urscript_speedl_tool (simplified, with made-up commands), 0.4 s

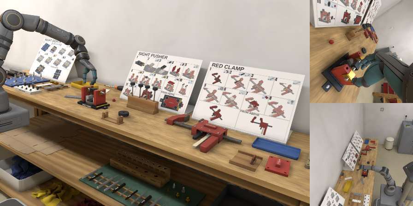R -319 307 1333, -11 98 -18, 85 0 -52, 36, tips 13 15 105, 20 64 105, 6 64 105. Base. Camera 422, 2 28 96, 100 -7 0

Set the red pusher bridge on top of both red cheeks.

speedl(in_tool([-0.014, 0.089, -0.064, -0.01, 0.10, 0.00]), a=5)
rq_move(142)
set_thumb([0.000, 0.000, 0.000])
set_index([0.000, 0.000, 0.000])
set_middle([0.000, 0.000, 0.000])
set_base([0.000, 0.000, 0.000])
